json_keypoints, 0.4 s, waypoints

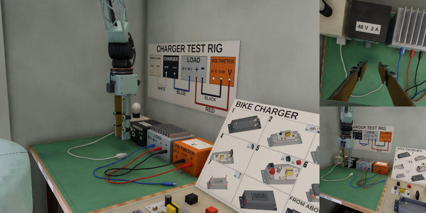R 683 -589 80, 2 -2 -100, -100 -3 -2, 47. Camera -359 -100 398, 83 -53 -18, -54 -84 2
{"arm": {"points": [680.9, -586.9, 200.0, 716.3, -588.0, 80.7, 649.8, -590.1, 79.5]}}

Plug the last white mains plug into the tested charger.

{"arm": {"points": [611.0, -555.9, 189.9, 644.1, -554.6, 69.9, 577.6, -557.3, 69.9]}}
